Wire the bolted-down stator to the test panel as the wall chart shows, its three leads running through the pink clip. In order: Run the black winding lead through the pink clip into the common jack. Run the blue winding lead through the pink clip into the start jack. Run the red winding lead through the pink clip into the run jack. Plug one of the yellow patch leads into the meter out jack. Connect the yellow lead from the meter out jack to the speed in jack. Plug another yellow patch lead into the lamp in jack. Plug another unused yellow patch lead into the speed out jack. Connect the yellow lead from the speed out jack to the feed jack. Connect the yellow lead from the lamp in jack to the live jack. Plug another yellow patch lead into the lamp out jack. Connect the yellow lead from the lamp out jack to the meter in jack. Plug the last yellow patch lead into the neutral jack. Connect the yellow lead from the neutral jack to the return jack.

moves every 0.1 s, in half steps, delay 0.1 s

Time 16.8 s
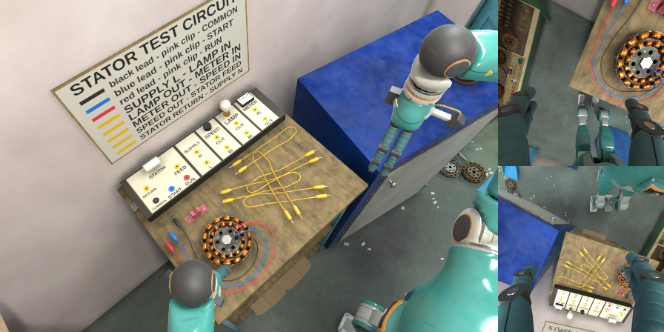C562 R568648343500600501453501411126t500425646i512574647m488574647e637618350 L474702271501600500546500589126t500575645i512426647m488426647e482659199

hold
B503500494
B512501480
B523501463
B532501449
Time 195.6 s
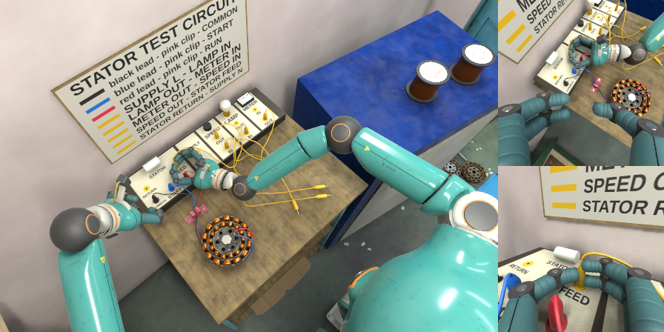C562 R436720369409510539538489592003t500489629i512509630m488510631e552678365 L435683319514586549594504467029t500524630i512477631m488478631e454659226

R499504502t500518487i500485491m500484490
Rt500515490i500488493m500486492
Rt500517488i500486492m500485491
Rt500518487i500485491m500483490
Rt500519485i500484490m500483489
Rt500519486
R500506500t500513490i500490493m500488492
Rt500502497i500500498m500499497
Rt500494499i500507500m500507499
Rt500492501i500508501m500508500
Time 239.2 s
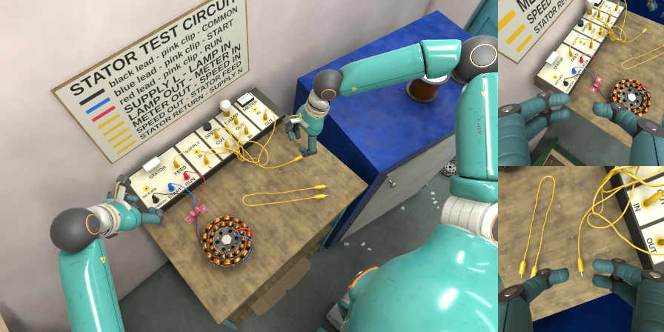C562 R528714379482598491460501592029t500476629i512523631m488522630e608630377 L435683319514586549594504467029t500524630i512477631m488478631e455659226

R502552496516492466500e425524500
R501542498510496478500e451524501
R501532498e476520504
R501516498501500498500e493514505
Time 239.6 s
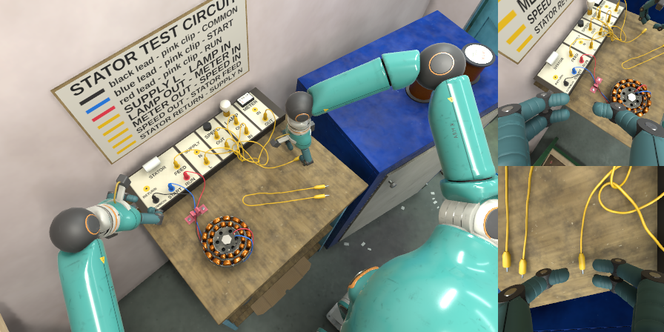C562 R529725379508600503454501589029t500476629i512523631m488522630e592635377 L435683319514586549594504467029t500524630i512477631m488478631e454659226

hold
R500502500
hold
hold
hold
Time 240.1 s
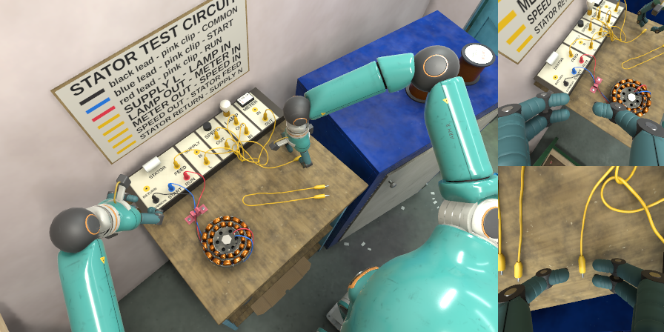C562 R529727379509600504454501589029t500476629i512523631m488522630e592637378 L435683319514586549594504467029t500524630i512477631m488478631e454659226

hold
hold
R500498500
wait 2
R500502500i500499500m500499500
R502510501t500505500i500495500m500495500
R504518502501498498500
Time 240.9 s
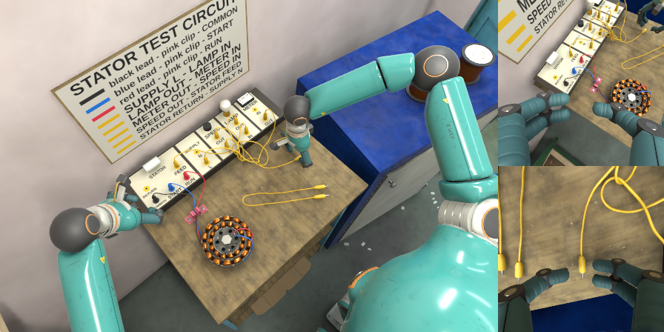C562 R529727379509600504454501589029t500476629i512523631m488522630e592637378 L435683319514586549594504467029t500524630i512477631m488478631e454659226

R504524502i500495500
R501524503500498500500t500500499i500499500m500499500
R501522503t500506496i500494497m500494497
R500518500t500500499i500498499m500498499
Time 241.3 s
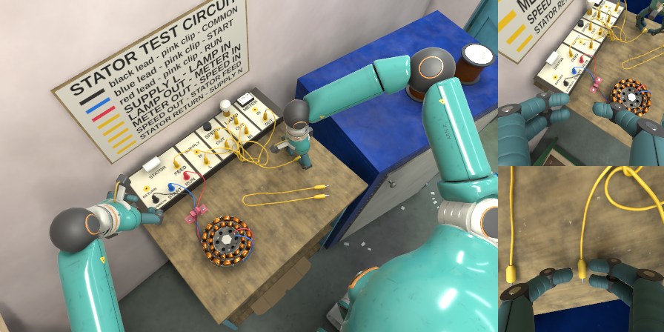C562 R530731379510599504453501588020t500481629i512518631m488518630e590639379 L435683319514586549594504467029t500524630i512477631m488478631e454659226

R500512500t500506497i500493497m500494497
R500508500t500499503i500502502m500502502
R500506500e504510506
Re505506504
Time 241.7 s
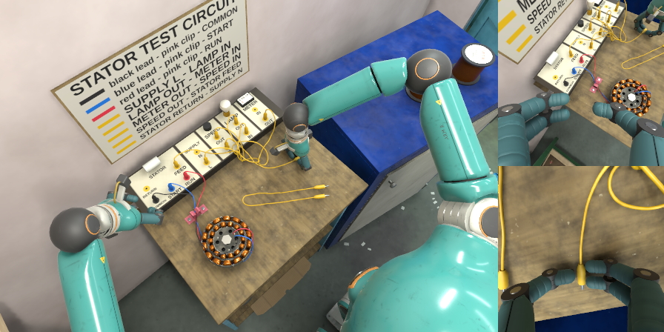C562 R530734379510599504453501588011t500485627i512513629m488513628e590640379 L435683319514586549594504467029t500524630i512477631m488478631e454659226

hold
Rt500499500
Rt500505500i500496500m500496500
Rt500506500i500495500m500495500
